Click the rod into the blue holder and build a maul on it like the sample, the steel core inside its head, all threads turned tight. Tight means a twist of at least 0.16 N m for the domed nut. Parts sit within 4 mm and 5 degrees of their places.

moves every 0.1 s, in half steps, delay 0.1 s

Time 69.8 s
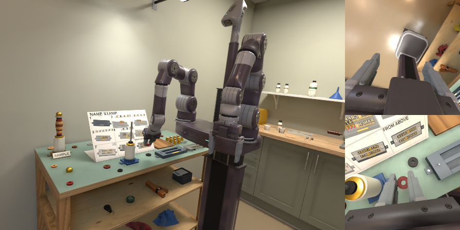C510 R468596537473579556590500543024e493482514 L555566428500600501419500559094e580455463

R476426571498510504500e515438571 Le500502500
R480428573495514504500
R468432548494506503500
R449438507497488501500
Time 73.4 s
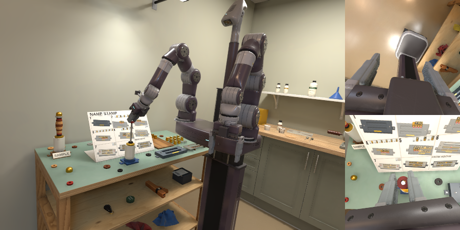C510 R445562526451578539562500578024e505460528 L555566428500600501419500559094e580455463

R502538501e471514478 Le500502500
R500556500
R499568502
R501572503
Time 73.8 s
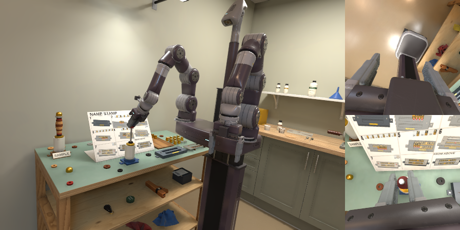C510 R445572526451578539563500578024e499464523 L555566428500600501419500559094e580455463

R502572501
R502566501498498499500
R502552501
R502536501
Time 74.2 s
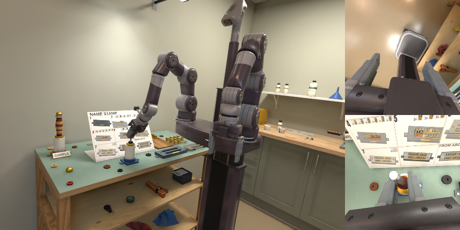C510 R445586526451578539562500578024e491474517 L555566428500600501419500559094e580455463

R502526501500500500517
hold
hold
R502498501
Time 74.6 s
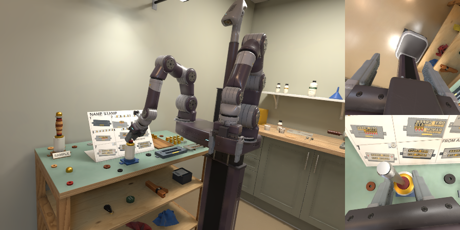C510 R445591526451578539562500578041e488479515 L555566428500600501419500559094e580455463

R504496500
R513480493
R524462481500500500504
R533454463499498497500
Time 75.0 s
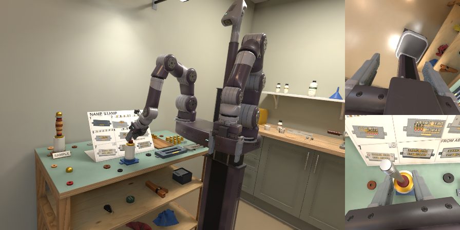C510 R446588525451578539562500578042e490478515 L555566428500600501419500559094e580455463

R533462445497494492500
R512496425494490481500
R486530411491484475500
R460546404490480477500
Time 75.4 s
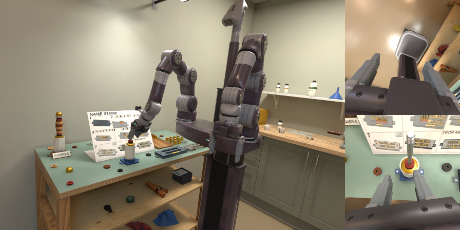C510 R451584512456583534558497582045e495472512 L555566429500600501419500559094e580455463

R443546407488478480500
R430538418487478486500
R419532430489476492500
R408526443490476497500
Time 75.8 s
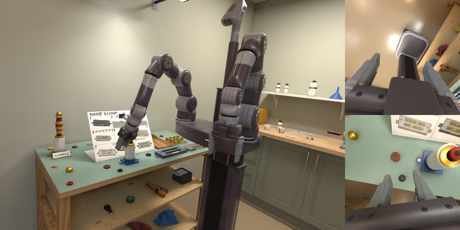C510 R438593493463590522544496590045e485479504 L555566428500600501419500559094e580455463

R399524451491476500500
R393520462492478503500
R388518472494478506500
R385514487495478509500
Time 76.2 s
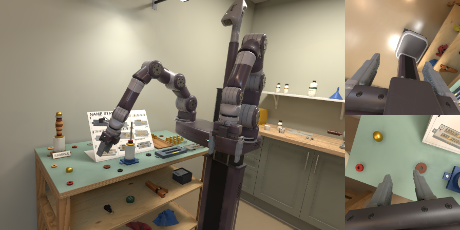C510 R417599484461591512529500596045e473488502 L555566428500600501419500559094e580455463

R386512497496478512500
R386512506498480512500
R384512514501480514500
R387512522503480515500
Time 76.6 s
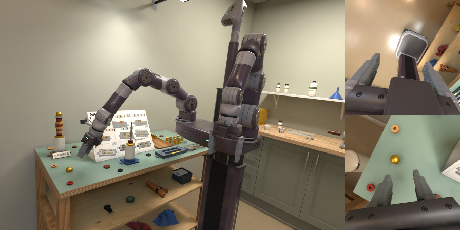C510 R393602483454589505515502599045e462499505 L555566428500600501419500559094e580455463

R388512529503480515500
R388514532503480515500
R393520532505478516500
R406528520502476517500
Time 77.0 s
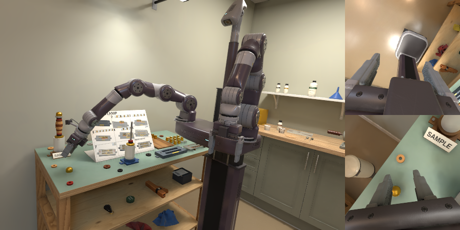C510 R370606489446584500500500600045e453512510 L555566428500600501419500559094e580455463

R420532505501474516500
R448528491497478514500
R472522481494484511500
R490510485496492507500
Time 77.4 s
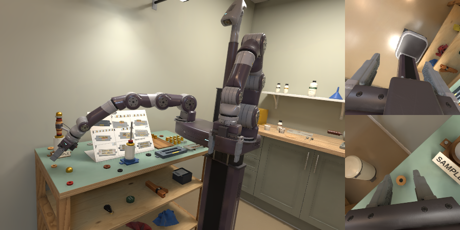C510 R356613489440579491484499599045e448531515 L554566429500600501419500559094e580455463

R498504495
hold
hold
R501514498
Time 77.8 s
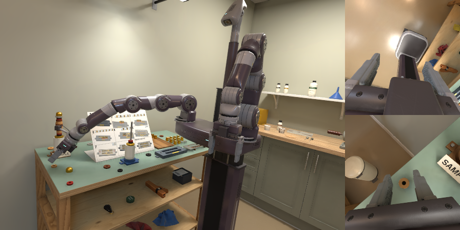C510 R355614488438578489482500598045e448536515 L555566428500600501419500559094e580455463

R501532498
R501540498
R498532499
R501518498
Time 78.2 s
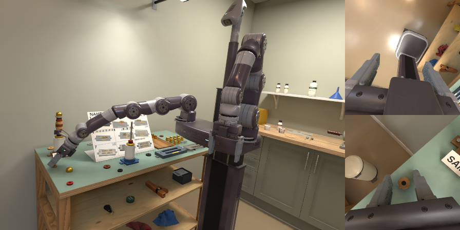C510 R354620487439578489482500598045e449544516 L555566428500600501419500559094e580455463

hold
R502498501500500500460
R502498501500500500460
R504500502500500500467
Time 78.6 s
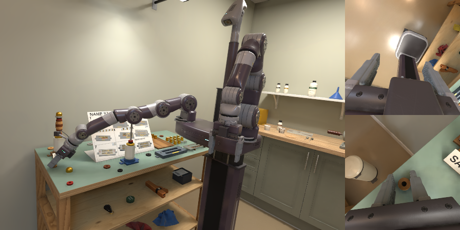C510 R354621487438578489482500598024e451551516 L555566428500600501419500559094e580455463

hold
hold
hold
hold
R504478502
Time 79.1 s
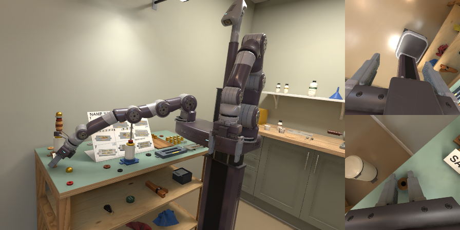C510 R354621487438578489482500598024e450550516 L555566428500600501419500559094e580455463

R507458504501502498500
R519446510504504493500
R538448518507508488500
R559444529508514484500
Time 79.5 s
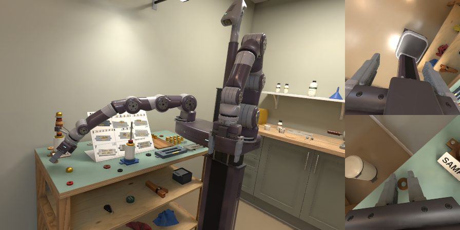C510 R356614488440579491483499599024e448537515 L555566428501600501419500559094e580455463

R577442538509518482500
R586442543509520482500
R590440543511522483500
R591440541509522487500
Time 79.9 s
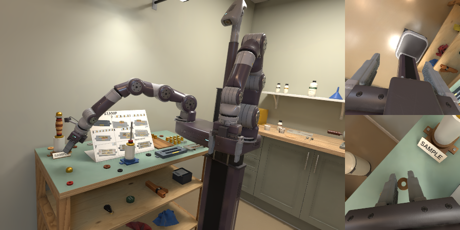C510 R371602496448586502496495600024e451512515 L555566428501600501419500559094e580455463

R589440542509522491500
R587438541508522493500
R585438540507522495500
R587440541506522497500
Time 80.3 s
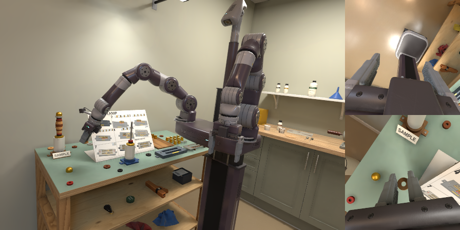C510 R389590504454588514510490599024e460492516 L555566428501600501419500559094e580455463

R587440541506522501500
R585440540505522503500
R585440540503522506500
R586442543503522508500
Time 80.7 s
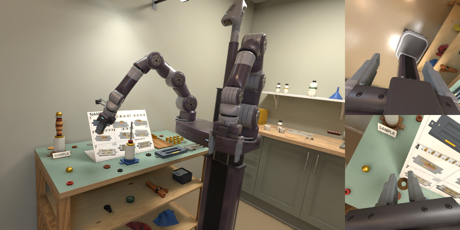C510 R407577513455586523525487596024e472476518 L555566428501600501419500559094e580455463

R586444543502522510500
R586444543499522511500
R584448542498520512500e575452528
R580454538497518514500e573460529
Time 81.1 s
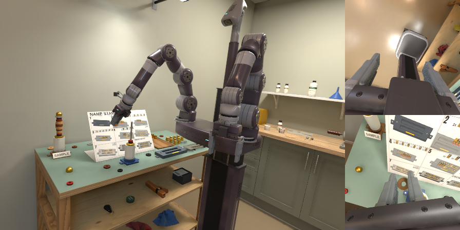C510 R424565521451582529540491591024e488464524 L555566428501600501419500559094e580455463

R568462534495516513500e566470528
R554470526496514512500e557478525
R539480521497510510500e538486518
R520490513497506505500
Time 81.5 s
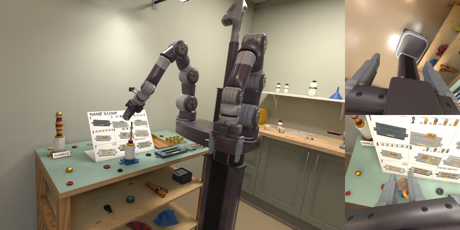C510 R438558527447578532550498587024e503457530 L555566428500600501419500559094e580455463

hold
hold
hold
hold
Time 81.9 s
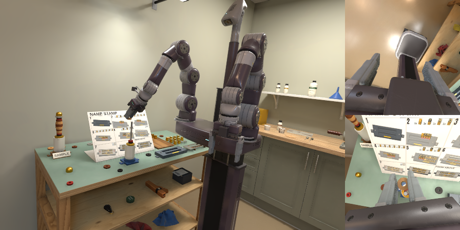C510 R439557528446578532551500586024e505456531 L555566428500600501419500559094e580455463

hold
R513498493
R523500487
R523502487
R518504491
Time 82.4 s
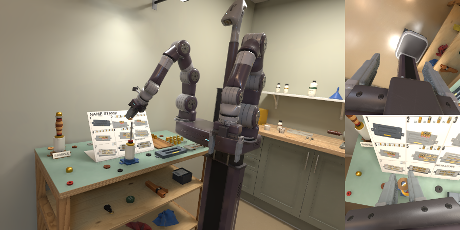C510 R441557527446578532551500586024e506456531 L555566428500600501419500559094e580455463

R511506497
R505506498
R503508499
R500510500
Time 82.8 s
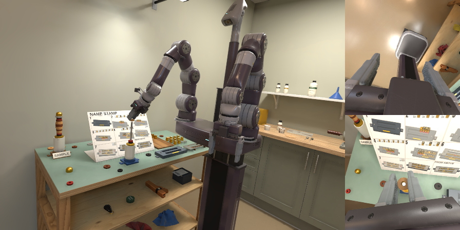C510 R444559526446578532551500586024e507456530 L555566428500600501419500559094e580455463

R500510500
R502510501
hold
hold
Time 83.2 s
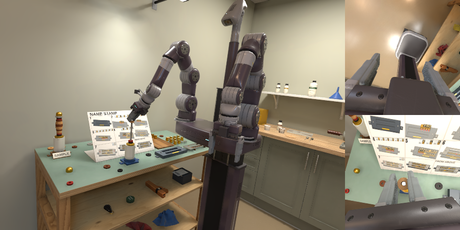C510 R444561526446578532551500586024e505457529 L555566428500600501419500559094e580455463

hold
R500524500
R500550500
R500572500
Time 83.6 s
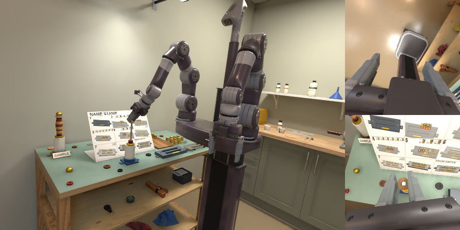C510 R444563526446578532551500586024e504458528 L555566428500600501419500559094e580455463

R502582501
R502580501
R502570501
R502552501
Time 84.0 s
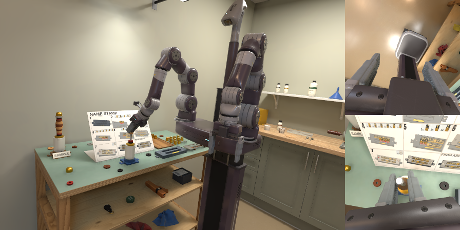C510 R444579526446578533551500586024e493469520 L555566428500600501419500559094e580455463

R502534501499500502517
R503516499500500500500
hold
hold
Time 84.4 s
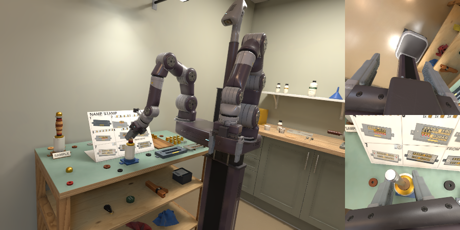C510 R444588526446578533552500586041e489476517 L555566428500600501419500559094e580455463

R504496502
R512484495
R523468487
R535454480
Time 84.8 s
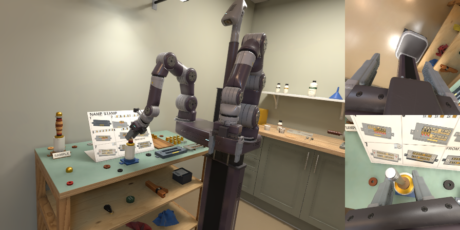C510 R445587525446578532551499586041e490474517 L555566428500600501419500559094e580455463

R543450475500500500504
R545464465503502499500
R544482460504504497500
R537498463504504497500
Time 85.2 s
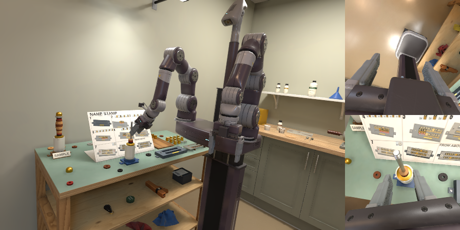C510 R453578519446578533551499586045e499467516 L555566428500600501419500559094e580455463

R527504474504504497500
R515504485
hold
hold
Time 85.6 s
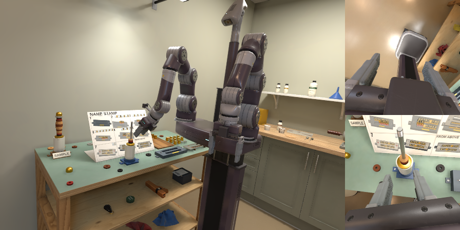C510 R459578513448577536553497584045e502467511 L555566428500600501419500559094e580455463

hold
hold
hold
B505500500
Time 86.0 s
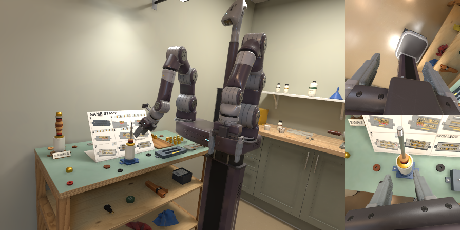C510 R459578513448578536554497584045e502467511 L555566428500600501419500559094e580455463

B514500501
B525500501
B534499501
B544499502
